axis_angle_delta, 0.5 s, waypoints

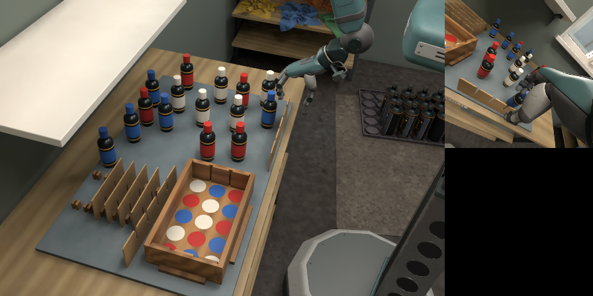R 375 78 977, 2 4 -100, 99 15 2, 56, tips 15 11 124, 21 82 126, 4 83 125. Base. Camera 47 1008 1690, 37 -63 -69, -84 -54 4

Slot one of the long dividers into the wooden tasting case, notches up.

position: 0.6 6.1 -6.1; rotation: 0.30 -0.16 0.94 7.6; gripper: 1.9; thumb: 0.0 1.9 0.0; index: 0.0 -1.7 0.0; middle: 0.0 -2.2 0.0
